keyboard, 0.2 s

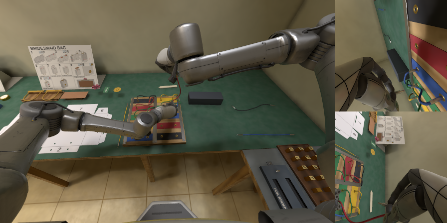R 20 308 491, 33 83 46, -80 -2 60, 0, tips 18 42 122, 19 58 124, 7 48 68, -11 47 60. L 5 523 501, -2 37 93, -100 1 -3, 0, tips 19 -44 123, 20 -60 124, 7 -48 68, -11 -46 61. Base. Head -2 49. Camera 629, 0 75 66, 100 0 0

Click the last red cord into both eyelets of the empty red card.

R> d22 f37 w6 i4 q4 l2 L> s1
